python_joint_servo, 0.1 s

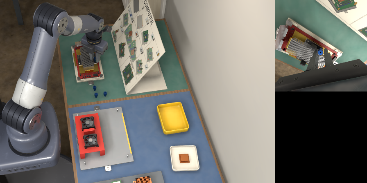R joints -49 44 82 0 55 -1, 377 369 878, 0 0 -100, 77 -64 0, 20. Torso joints 484. Base. Camera 236 -845 2269, 17 57 -80, 98 -21 6
arm.servo_j([-0.860, 0.766, 1.427, 0.002, 0.951, -0.016])
arm.gripper.move(0.020)
torso.move(0.484)
base.move(0.000, 0.000, 0.000)

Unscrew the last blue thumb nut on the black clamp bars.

arm.servo_j([-0.863, 0.767, 1.426, 0.003, 0.952, 0.253])
arm.gripper.move(0.011)
